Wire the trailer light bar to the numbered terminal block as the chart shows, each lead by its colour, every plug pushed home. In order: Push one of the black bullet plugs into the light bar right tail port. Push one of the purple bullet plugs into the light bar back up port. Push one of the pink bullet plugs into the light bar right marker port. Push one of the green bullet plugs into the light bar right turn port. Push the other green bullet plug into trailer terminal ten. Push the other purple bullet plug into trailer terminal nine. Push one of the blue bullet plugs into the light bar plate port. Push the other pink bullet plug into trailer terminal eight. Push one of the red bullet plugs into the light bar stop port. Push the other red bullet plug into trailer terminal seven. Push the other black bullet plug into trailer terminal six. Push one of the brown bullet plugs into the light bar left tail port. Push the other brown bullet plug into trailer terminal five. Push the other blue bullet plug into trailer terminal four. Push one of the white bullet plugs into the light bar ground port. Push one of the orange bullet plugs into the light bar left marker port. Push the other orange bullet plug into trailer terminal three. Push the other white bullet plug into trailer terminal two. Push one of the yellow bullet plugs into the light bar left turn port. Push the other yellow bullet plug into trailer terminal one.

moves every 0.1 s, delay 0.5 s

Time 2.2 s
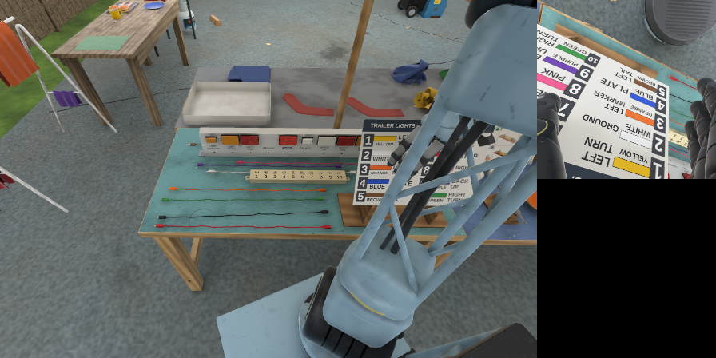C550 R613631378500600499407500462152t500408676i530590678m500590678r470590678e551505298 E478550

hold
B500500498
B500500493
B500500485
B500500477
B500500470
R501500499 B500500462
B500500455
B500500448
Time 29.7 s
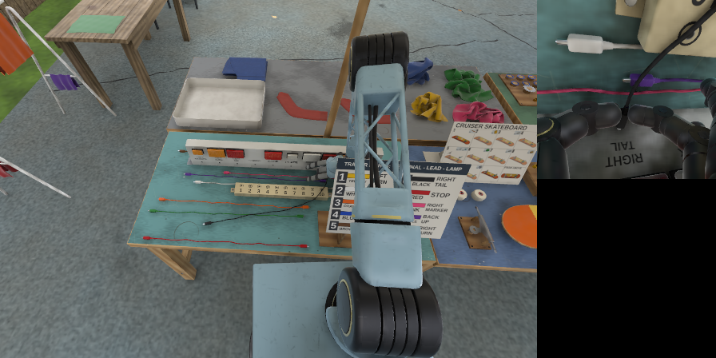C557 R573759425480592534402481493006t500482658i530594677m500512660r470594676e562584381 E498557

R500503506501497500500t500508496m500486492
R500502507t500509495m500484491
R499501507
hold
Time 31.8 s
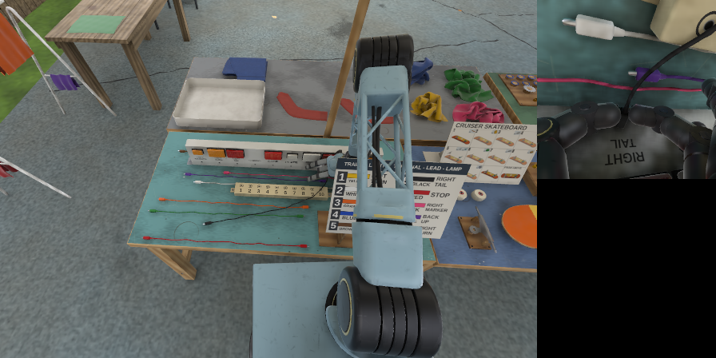C557 R573759428477592533403481485008t500481657i530595676m500513660r470595676e564585381 E498557

R500500499t500499500i500518488m500503500r500517489
R500500498t500502500i500513491r500514490
R500500498t500502500i500509493r500511491
Ri500505495
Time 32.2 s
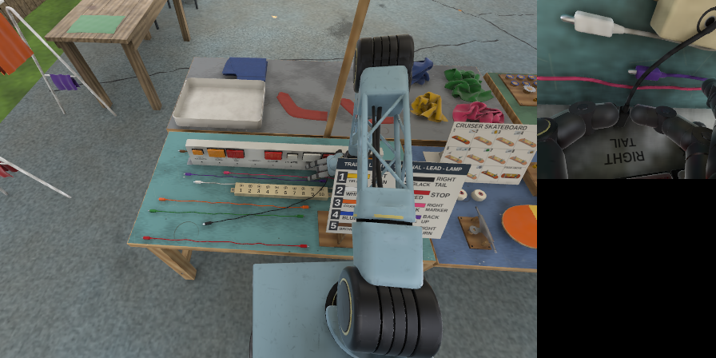C557 R573759428477592533403481485014t500478657i530596676m500516660r470596676e565585381 E498557

Ri500502498
Ri500505496r500502498
Ri500505496
hold
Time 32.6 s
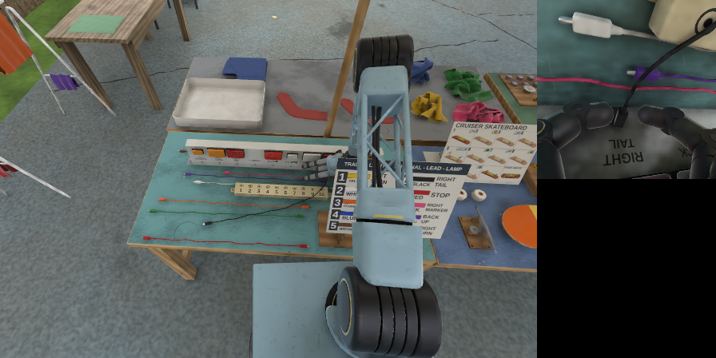C557 R573759428477592532403481485025t500474657i530619662m500522660r470617663e564585381 E498557

hold
R504487496
R506473491
R499457486500503500500
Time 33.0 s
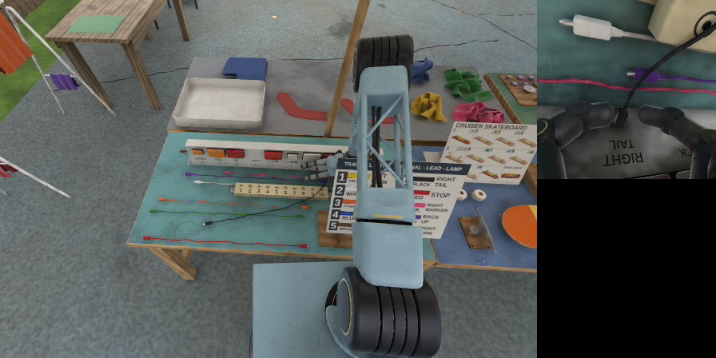C557 R573759427477592532403481485023t500475658i530621660m500522660r470624658e564585381 E498557

R484453482499506499500
R461464478496510499500
R442481473492512498500
R431493471490513497500
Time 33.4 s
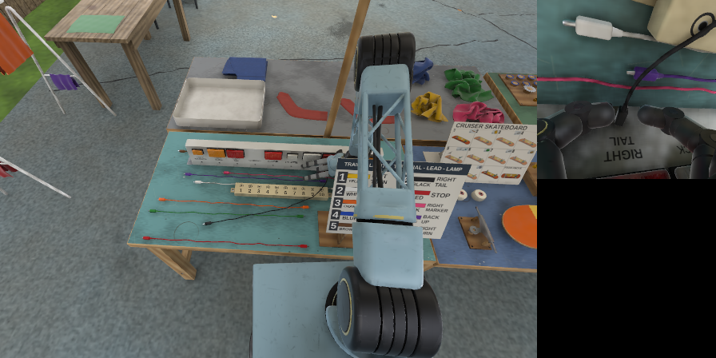C557 R574756426477592533403481485023t500475658i530623658m500522660r470625657e565584380 E498557

R431495472491514496500
R434496472492514495500
R440496474493514494500
R444497477494513494500
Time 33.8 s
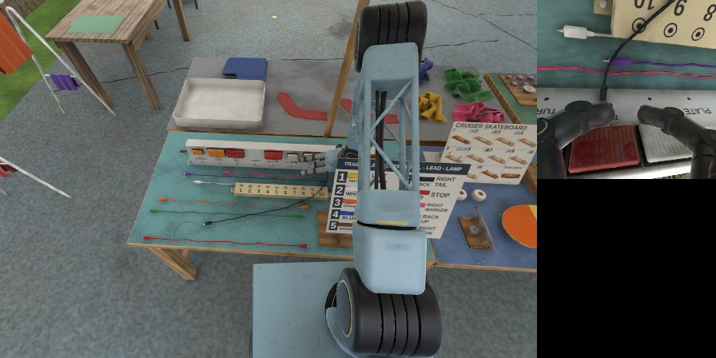C557 R565741419481593532402482495023t500475658i530623658m500522660r470625657e559567373 E498557

R448497479495514494500
R449497480496514494500
R448497480497515494500
R444497482497516495500
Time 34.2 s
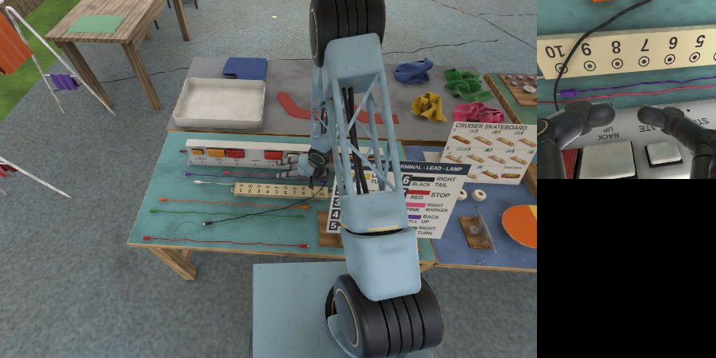C557 R539739408492597524402488516023t500475658i530623658m500522660r470625657e536559368 E498557

R440496483498519495500
R435496485499523495500
R429496488500526495500
R426495492500528497500e461510478
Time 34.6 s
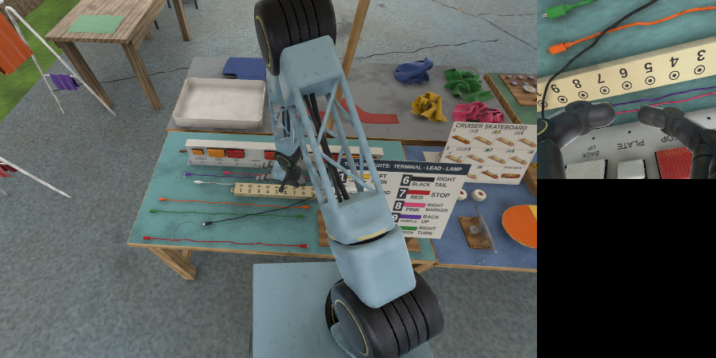C557 R519737399504598518406498535023t500475658i530623658m500522660r470625657e513557360 E498557

R426495497500529499500e471512485
R428495502499531501500e477516492
R427496505498532503500e480519496
R427496509497532505500
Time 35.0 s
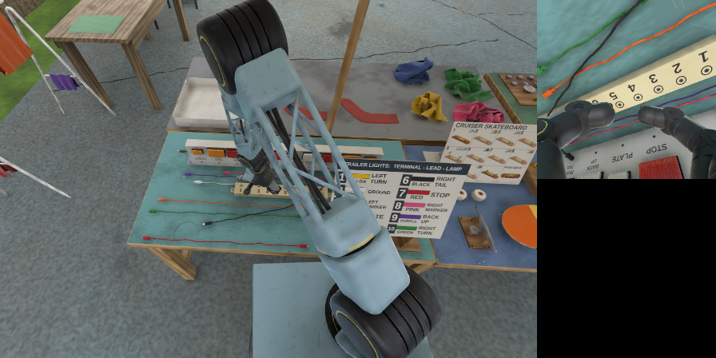C557 R495736392516598513421505561023t500475658i530623658m500522660r470625657e492558349 E498557

R429496511496530506500
R430495512495528507500
R430495512494526508500
R429496512494523509500
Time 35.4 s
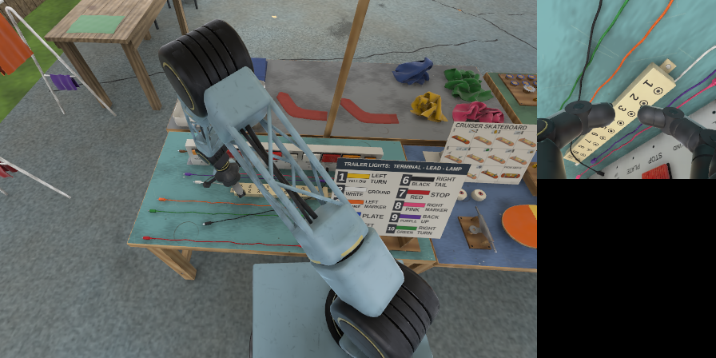C557 R465734391521598505453506588023t500475658i530623658m500522660r470625657e478563342 E498557

R431496512494520509500
R434496512495516509500
R444496510497511508500
R467498506499505505500
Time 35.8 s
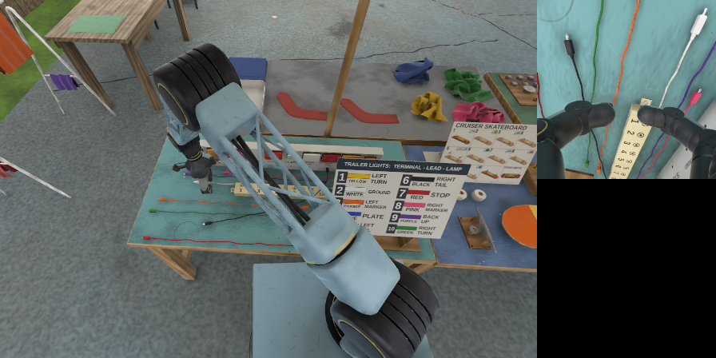C557 R436732394514599492492510599023t500475658i530623658m500522660r470625657e472572343 E498557

hold
hold
hold
hold
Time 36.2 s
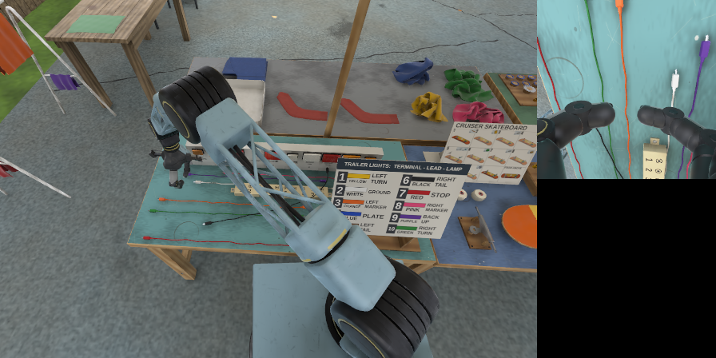C557 R408731398500598482517518597023t500475658i530623658m500522660r470625657e469585347 E498557

hold
R501523505
R502546509
R504563511499501500500
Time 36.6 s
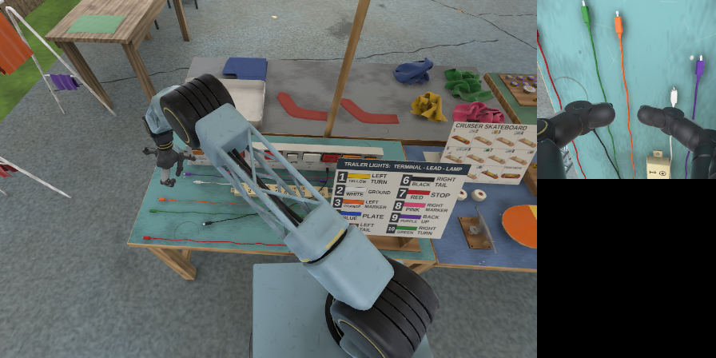C557 R403730399497598481519519596023t500475658i530623658m500522660r470625657e467589348 E498557

R503559511500501501500
R503549506
R502536501
R500521490
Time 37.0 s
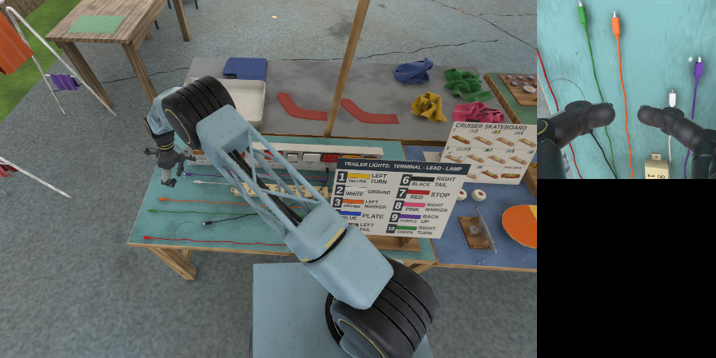C557 R402735401497598482519519596023t500475658i530623658m500522660r470625657e467591349 E498557

R500508480
R499500473i500502498
R499499474
R499500484
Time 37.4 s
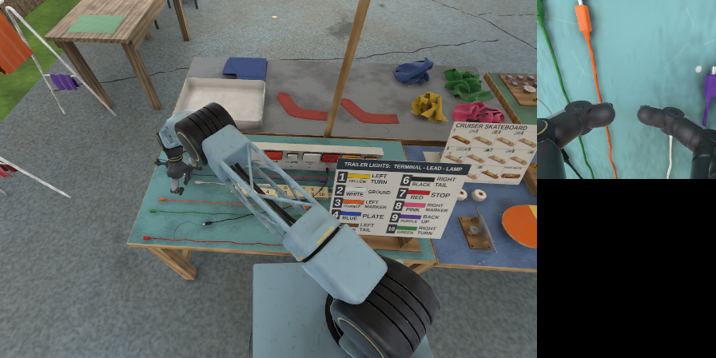C557 R403757404496598481520520596023t500475658i530623658m500522660r470625657e466612353 E498557

hold
hold
hold
hold
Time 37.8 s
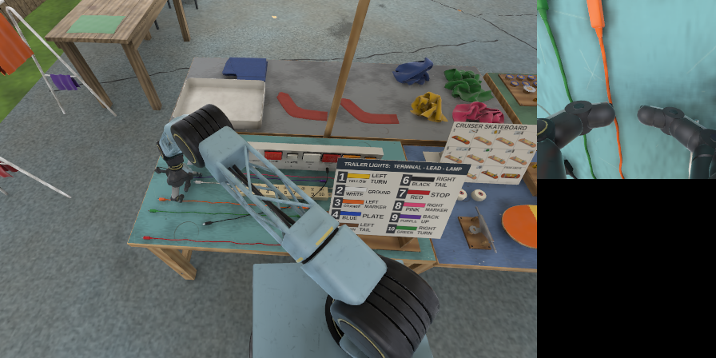C557 R403760396496598482520519596023t500475658i530624658m500522660r470625656e465611352 E498557

R500486501500498501500
R501474502501494502500
R502471507503480506500
R504481509504467509500
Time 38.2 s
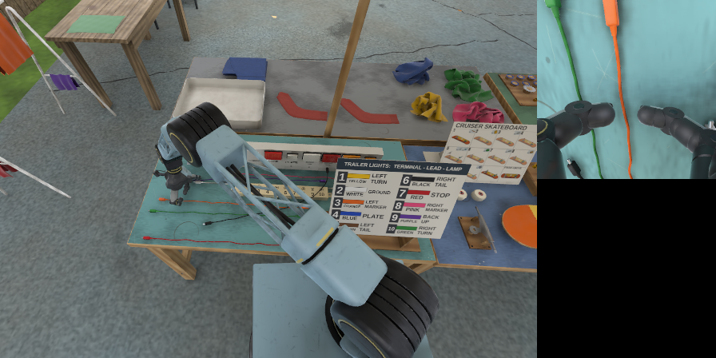C557 R403760393496598482520519596023t500475658i530623658m500522660r470625656e464609350 E498557

R504489513505460511500
R503492513506459511500
R504494512507459511500
R504495511507459510500
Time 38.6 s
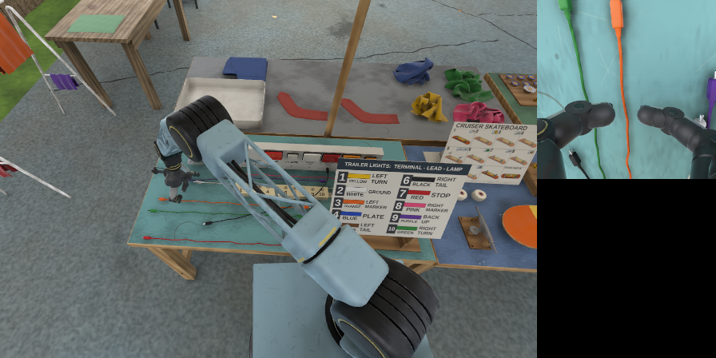C557 R404754394495598483514518597023t500475658i530623658m500522660r470625656e465604350 E498557

R504496512508459510500
R503496511509459510500
R503496510510459509500
R503497510511459508500
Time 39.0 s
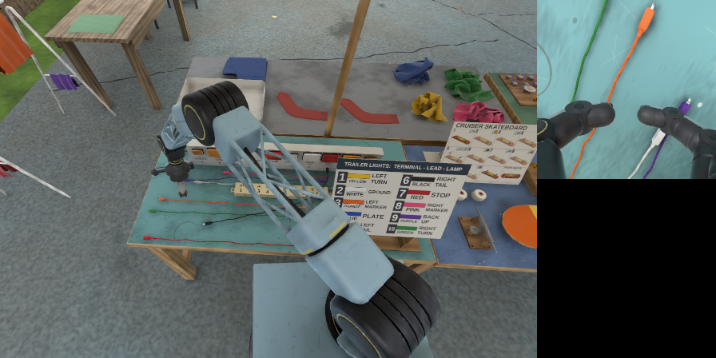C557 R404749399489598486458508590023t500475658i530623658m500522660r470625656e473599356 E498557

R503497510512459507500
R503498510512459507500
R503497510513460506500
R504498511513460506500
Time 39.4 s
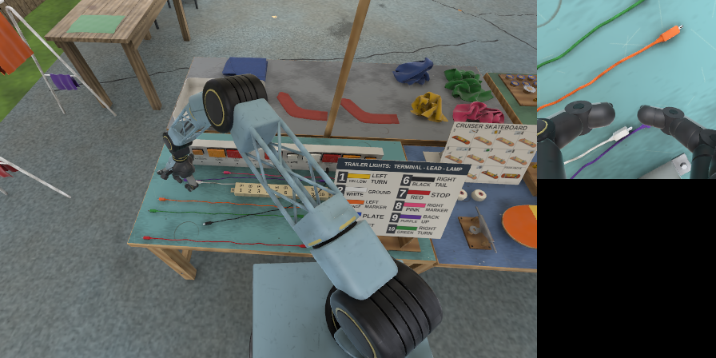C557 R405748403482598489415491552023t500475658i530623658m500522660r470625656e483598364 E498557

R503497510514460505500
R504497511515460504500
R503496512516460504500
R503496513516460503500
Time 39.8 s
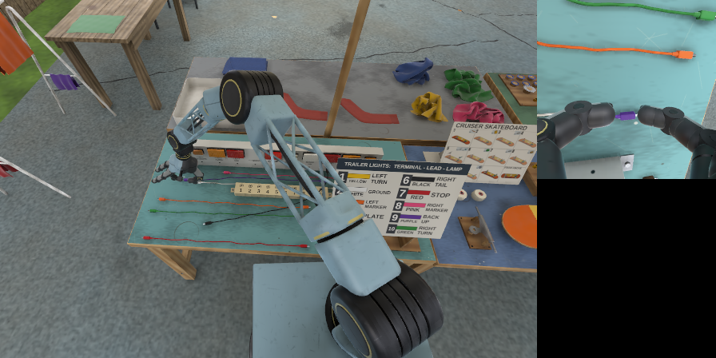C557 R406747407478597493403477495023t500475658i530623658m500522660r470625656e492598369 E498557

R504496515517460502500
R504496516516463501500
R503497511511477501500
R502499505504491501500
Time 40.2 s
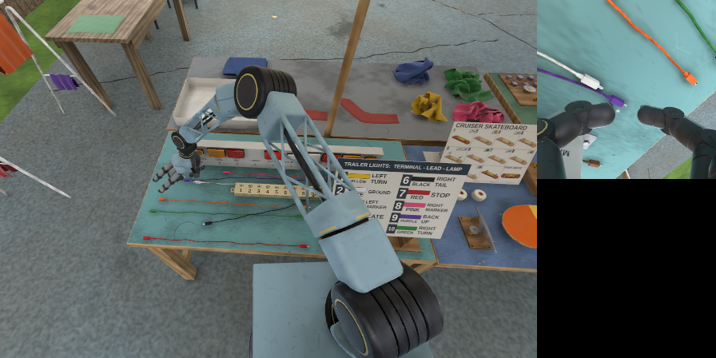C557 R407746412474596499424478439023t500475658i530623658m500522660r470625656e500599374 E498557

hold
hold
hold
R499517500500500500500
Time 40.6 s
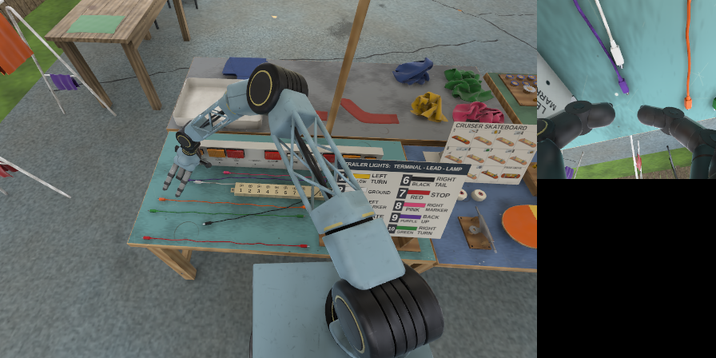C557 R408744418470595505467494406023t500475658i530623658m500522660r470625656e507601377 E498557

R497534500500499500500
R497546499500498500500
R496543501500498500500
R495533501
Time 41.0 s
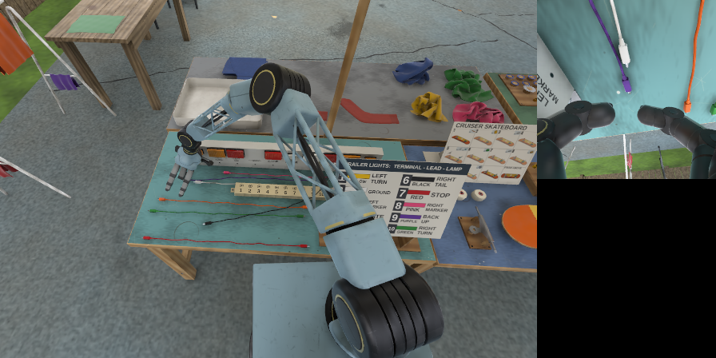C557 R408744418469595505470495405023t500475658i530623658m500522660r470625656e509602378 E498557

R493521501
R494509501
R497503500
hold
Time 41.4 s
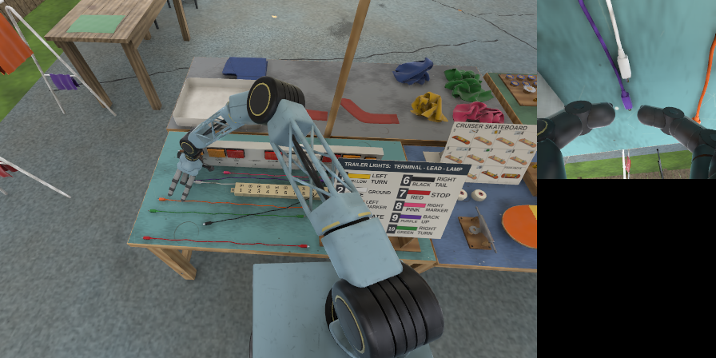C557 R408757418469595504472495404023t500475658i530623658m500522660r470625656e507611378 E498557

hold
hold
R500501500
R499502500
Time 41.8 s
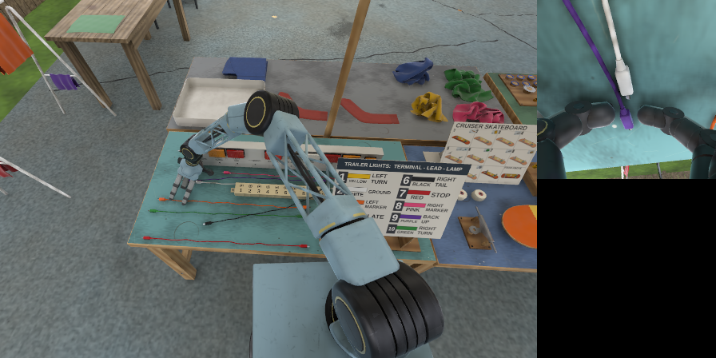C557 R405765419469595504472495404023t500475658i530623658m500522660r470625656e504621378 E498557

R498503500
Rt500500501i500502498
R499503499
Rt500501501m500498500
Rt500504501m500495500
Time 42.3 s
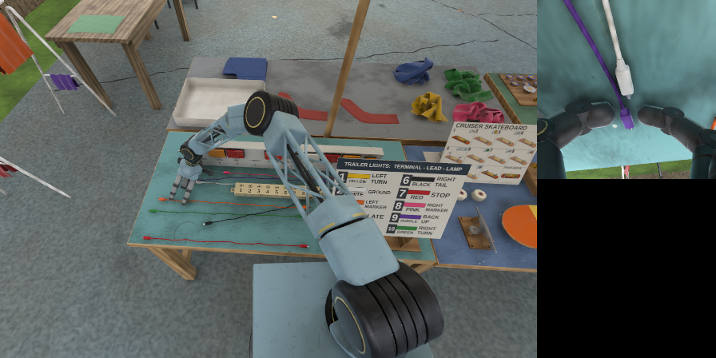C557 R405765419469595504472495404023t500475658i530623658m500522660r470625656e503621378 E498557

Ri500501499
Rm500495500
R500503499t500503501m500495500
Rm500495500
Rt500503501m500495500
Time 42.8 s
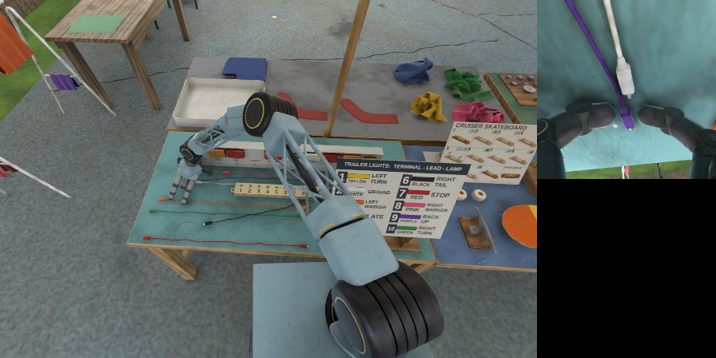C557 R404765419469595504472495404022t500476657i530624658m500522660r470625656e503622378 E498557

Rt500503501m500495500
Rt500503501m500495500
Rt500500499m500497498r500499501
R499504499t500504498i500498502m500492495r500494505
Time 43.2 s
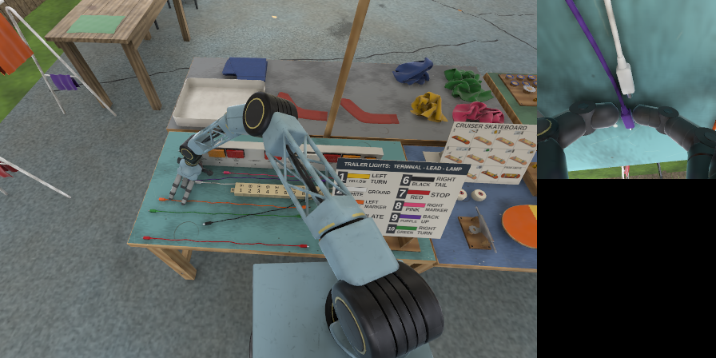C557 R404765419469595504472495404013t500480657i530623658m500516660r470625656e503622378 E498557

Rt500507496i500494505m500487491r500493506
Rt500508496i500490508m500486491r500492506
R500504499t500509496m500485491r500492506
Ri500492506m500486492r500492506
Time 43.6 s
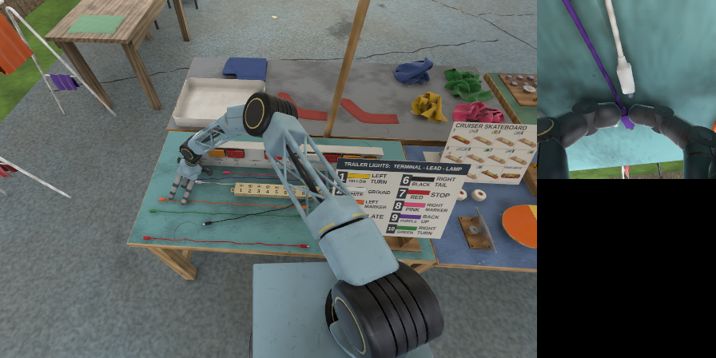C557 R404765419469595504472495404007t500482658i530623658m500512661r470625656e503622378 E498557

R500504500501500500500r500492505
Ri500492506r500492505
Rr500492505
Rt500509496m500485492r500492505
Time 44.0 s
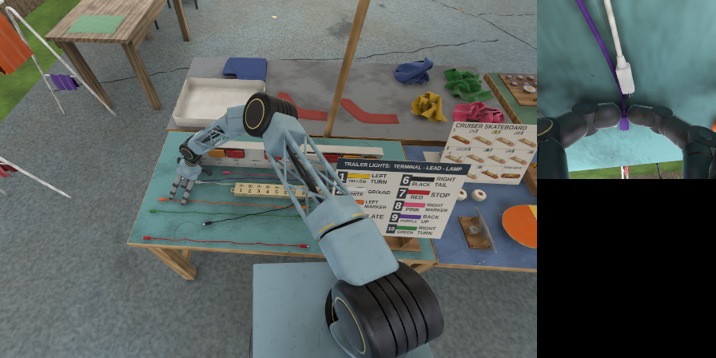C557 R404765419469595504472495404005t500482657i530622659m500511659r470618662e503622378 E498557

Rr500492505
Rr500491504
R500505500
R493501498
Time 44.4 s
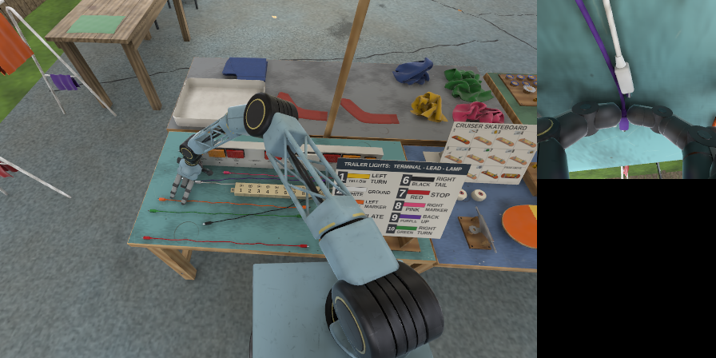C557 R404765419469595503472494404005t500482657i530621661m500511659r470609669e503623379 E498557

R482494496
R466483493
R453470491501502500500t500510495i500492506m500485491r500499501
R448457489501503500500t500509496i500492505m500486492
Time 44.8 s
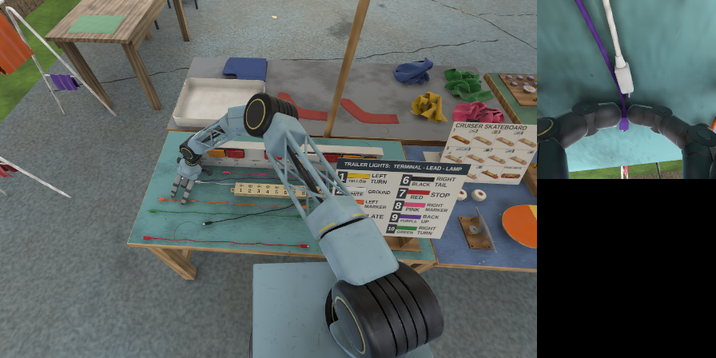C557 R404765419469595503472494404005t500482657i530620661m500510660r470599674e503623379 E498557

R451448489501504500500t500506497i500492505m500490494
R457441489501504500500i500492505m500492495
R463436489500505500500t500505498i500492505m500492496
R470433489499505500500i500493504
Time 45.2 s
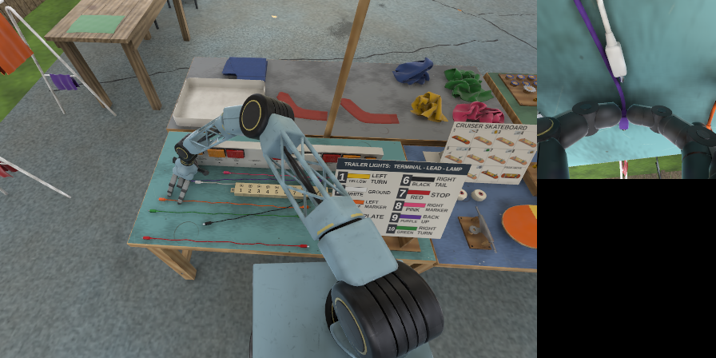C557 R398762417469595503473494404004t500482658i530614665m500510660r470595676e499622376 E498557

R476432488499505501500
R482430487499505501500t500505497m500491495
R488429485500505500500i500498501m500492495
R493428484499505500500m500491495
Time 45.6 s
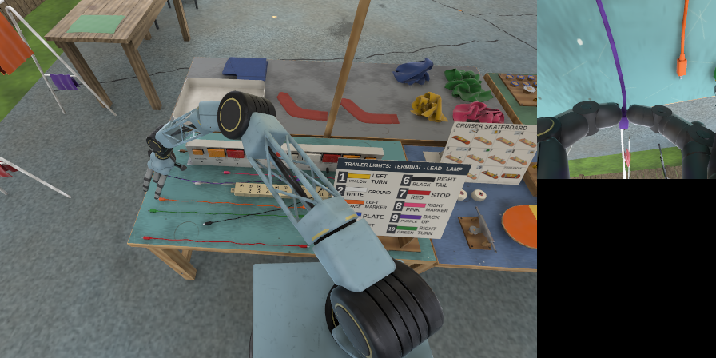C557 R378743413469595505468495405004t500483658i530606671m500510661r470594676e487613369 E498557

R497428483499506500500t500506497m500490494e510452486
R500428483499506500500t500507496m500488493e512453485
R502428482499506500500t500508496m500487492
R503428480499506500500t500509495m500485491
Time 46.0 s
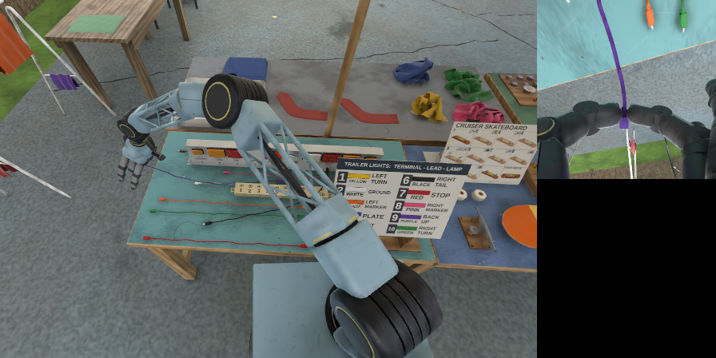C557 R368716408469595507461494408004t500483658i530599675m500510661r470594677e483596363 E498557

R505429479499507500500m500484490
R507430478499507500500
R509431476499507500500t500510494
R512431475498507500500
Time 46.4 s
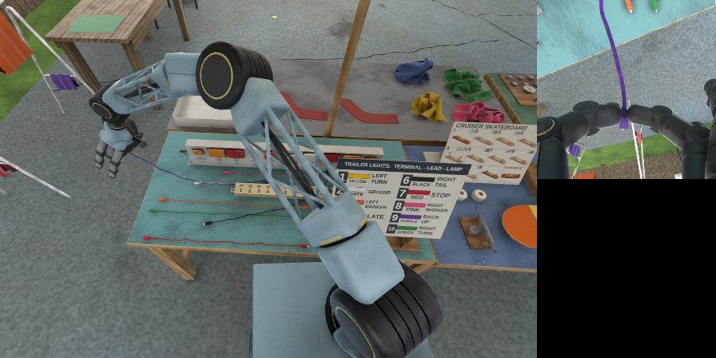C557 R366687402469595510454494412004t500483658i530598675m500510661r470594677e486575357 E498557

R515433473498507500500
R516433472499507500500
R517434471499507500500
R517434469499507500500
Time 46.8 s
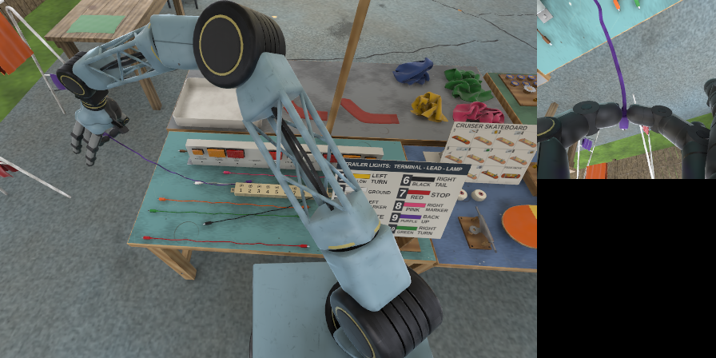C557 R368659394469594512446493416004t500483658i530598675m500510661r470594677e492556348 E498557

R518435470499508500500
R517441468499508500500
R514451464498508500500
R512482468499508500500
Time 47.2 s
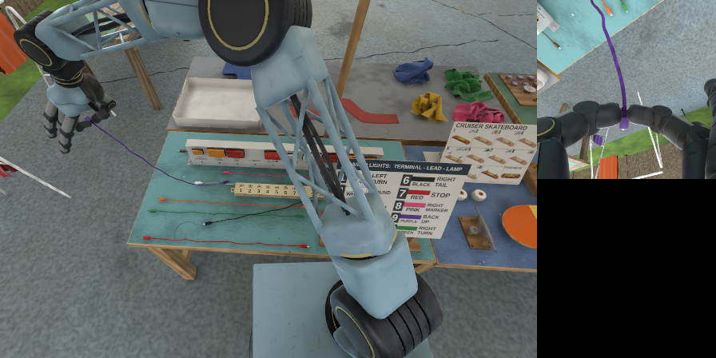C557 R373632383469594514438491422004t500483658i530598675m500510661r470594677e500538336 E498557

R513525480499508499500
R521557494499508499500
R532565502498508500500
R542560504499508501500
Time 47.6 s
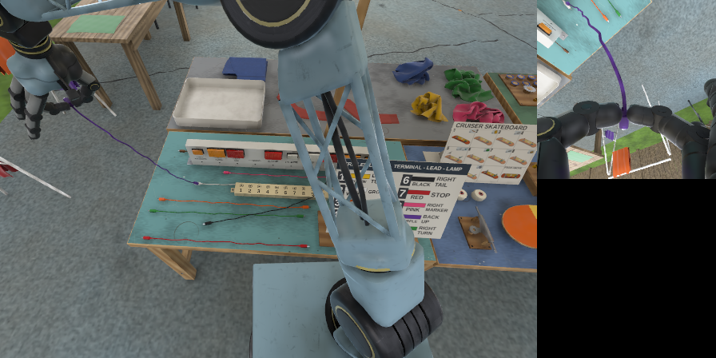C557 R380606371470594517430490429004t500483658i530598675m500510661r470594677e509524322 E498557

R548555503500507501500
R550554505500507501500
R551553508499508500500
R554550510499508500500
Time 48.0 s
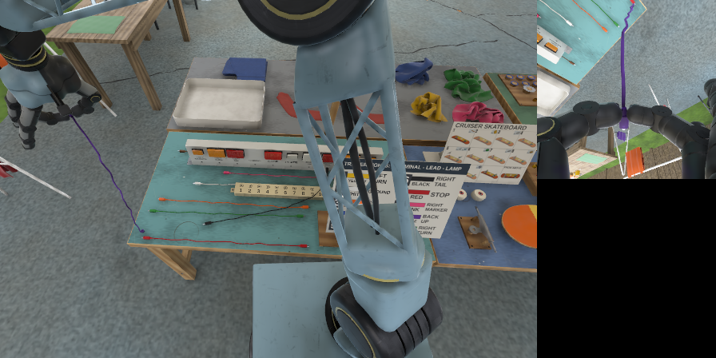C557 R386611362472594519422490438004t500483658i530598675m500510661r470594677e512519315 E498557

R556546511500508500500
R558543513500508501500
R559541514500508501500
R560540514500508500500t500508495i500499500m500486491
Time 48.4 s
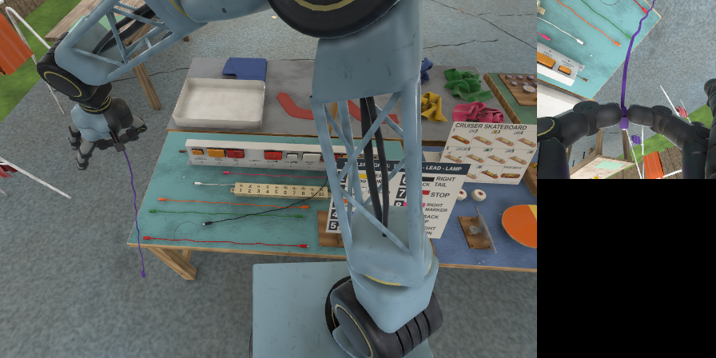C557 R403634364473594522416488446004t500483658i530598675m500510661r470594677e518516313 E498557

R560540514500508500500t500507496m500488493
R560540515500507500500t500508495i500499500m500486491
R561539516500507500500t500507496i500498501m500488493
R561537518500508500500t500508495m500486491
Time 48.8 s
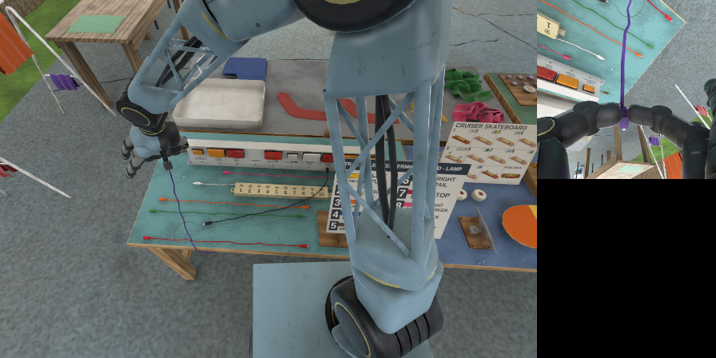C557 R425654368474594524411487457004t500483658i530598676m500510661r470594677e522514312 E498557

R561535519500508500500t500509495m500485491
R561534521500507500500t500510494i500499500m500484490
R563534523500507500500
R563532525500507500500t500507496i500499500m500488493
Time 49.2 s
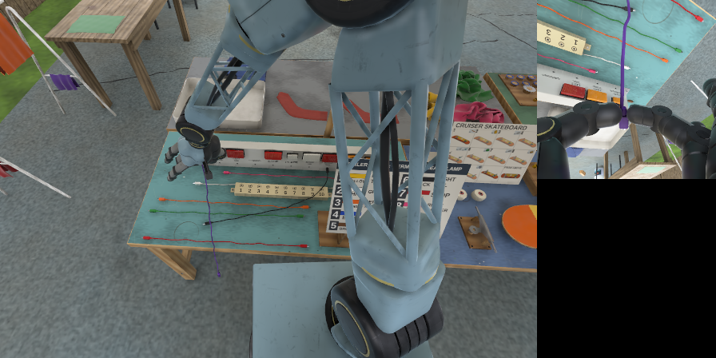C557 R449670374476593526407486466004t500483658i530596676m500510661r470594677e525515314 E498557

R563530526500507500500t500508495m500487492
R562528527501507500500t500507496m500488493
R563528528501507500500t500506497m500490494
R562528528500506500500t500507496m500488493
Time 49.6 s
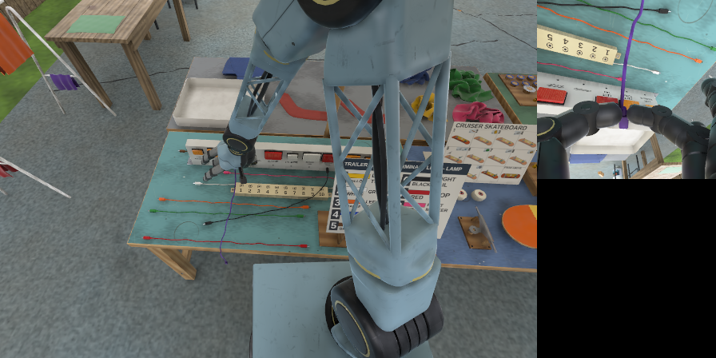C557 R474685382478593528404485476004t500483658i530595677m500510661r470594677e524518320 E498557

R562529528500506500500t500506497m500490494
R563530528500506500500t500504497m500492495
R561531527501505500500t500505497m500491495
R558535527501505500500m500492495
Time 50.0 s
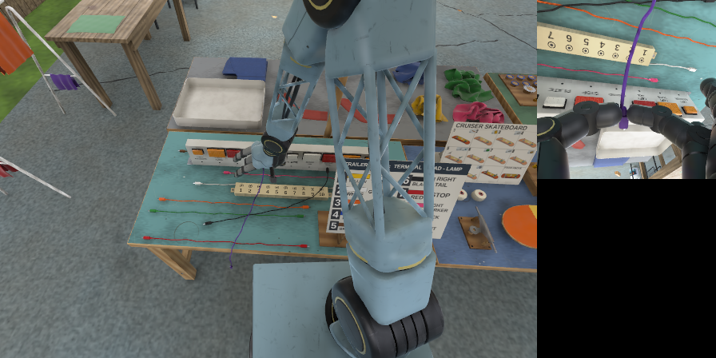C557 R498697392480593530402484485004t500483658i530594677m500510661r470594677e527524332 E498557

R554541526501505500500m500491495e523538537
R541535520500504500500t500507496i500501500m500489493e516533530
R521519510500502500500m500488493
R505504503501501500500t500508495m500486491
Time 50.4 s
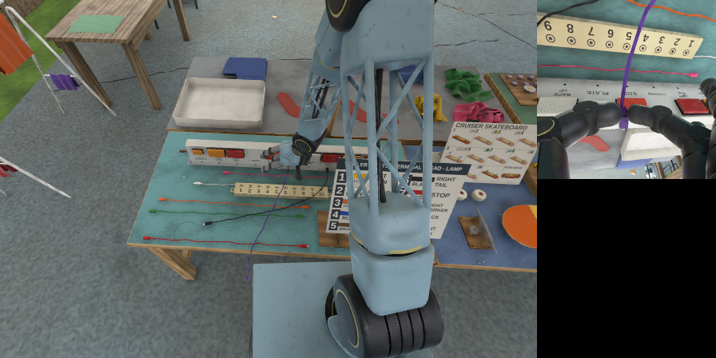C557 R523709403482593531402483493004t500483658i530594677m500510661r470594677e538534347 E498557

Rt500507496m500488493
Rt500505497i500499500m500492495r500499500
hold
R502506501500501500500r500501500
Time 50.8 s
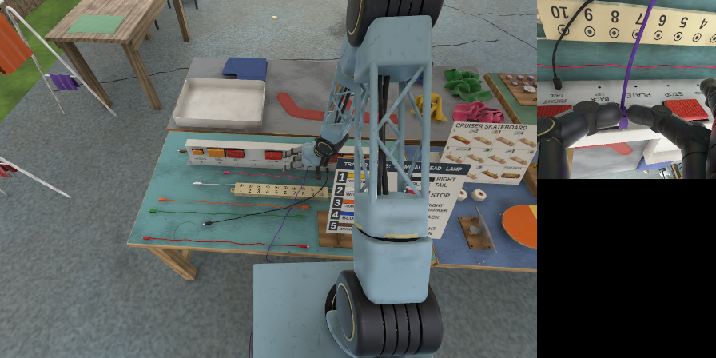C557 R544724413484593532402483500004t500483658i530594677m500510661r470594677e549548360 E498557

R509528505500502501500r500501500
R514551510500504502500e503547532
R514565512500504501500i500501500m500491495e507559536
R510563511500503500500t500507496m500489493e502559532
